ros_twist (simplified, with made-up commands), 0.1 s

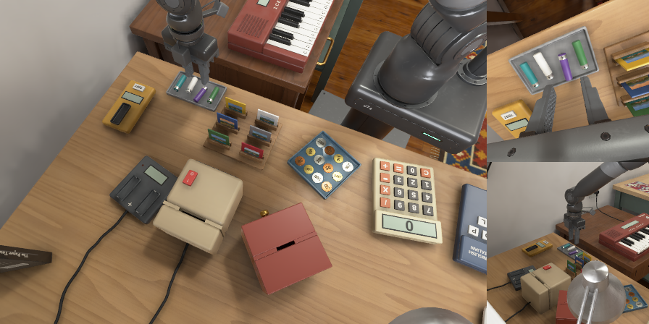R 366 -456 92, 0 0 -100, -1 100 0, 35. Camera 703 -129 633, -34 -19 -92, -51 86 1

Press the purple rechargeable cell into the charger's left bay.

twist: {linear: {x: 0.000, y: 0.000, z: 0.000}, angular: {x: 0.00, y: 0.00, z: 0.00}}
gripper: {position: 0.035}
